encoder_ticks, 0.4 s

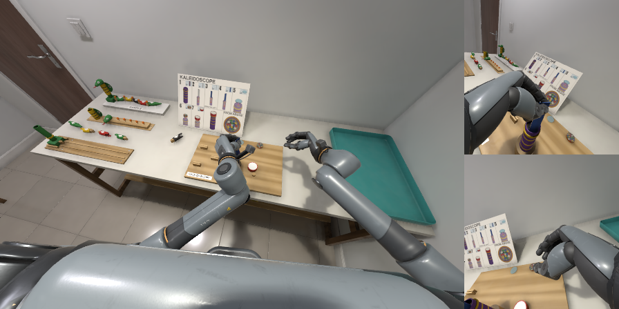R joints -2 52 -25 118 21 -28 94, 568 -192 208, 32 75 -58, 92 -39 0, 16, tips 17 31 124, 25 63 124, 6 63 125, -13 40 67. L joints 2 14 -49 114 -50 -70 127, 526 25 242, 71 -43 -56, -59 -80 -13, 0, tips 17 -39 123, 24 -53 125, 6 -52 124, -13 -42 56. Torso joints 741. Base. Head 5 54. Camera 123 6 706, 58 5 -81, 9 -100 0
2020,2644,1763,3392,2282,1735,3119,16,17,31,124,25,63,124,6,63,125,-13,40,67,2065,2204,1486,3344,1481,1246,3488,0,17,-39,123,24,-53,125,6,-52,124,-13,-42,56,741,0,0,2048,2107,2663

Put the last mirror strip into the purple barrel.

2020,2643,1763,3392,2281,1735,3119,16,17,31,124,25,63,124,6,63,125,-13,40,67,2066,2216,1479,3330,1478,1254,3512,0,19,-57,116,23,-43,121,6,-43,120,-13,-41,57,741,0,0,2048,2107,2663
